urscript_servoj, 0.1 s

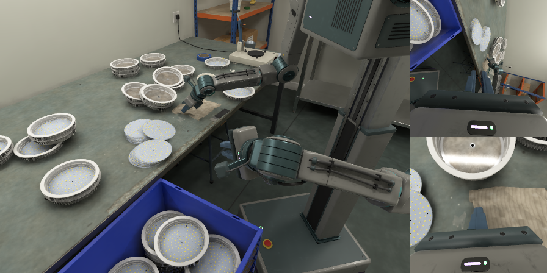R joints -5 15 91 -13 -59 -129, 508 -438 775, 45 -41 -79, -67 -74 0, 0. L joints -3 22 115 75 -80 -151, 462 172 1003, 24 -83 -51, 10 -50 86, 12. Torso joints 880. Camera 607 657 1412, -15 -79 -59, -98 19 -1
servoj([-0.0901, 0.2695, 1.5917, -0.2322, -1.0384, -2.2483]) # right
rq_move(255) # right
servoj([-0.0472, 0.3873, 2.0139, 1.3164, -1.3988, -2.6329]) # left
rq_move(226) # left
set_torso([0.880])

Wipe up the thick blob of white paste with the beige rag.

servoj([-0.0986, 0.2776, 1.5784, -0.2284, -1.0178, -2.2397]) # right
